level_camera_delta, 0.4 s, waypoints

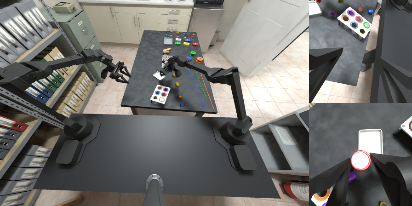R 65 596 679, -41 87 29, 53 -4 84, 36. L -173 485 493, 65 75 -15, -3 -17 -98, 66. Camera 692, 0 84 54, 100 0 0

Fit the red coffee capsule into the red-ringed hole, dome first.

R512481351500480501496 L500500500
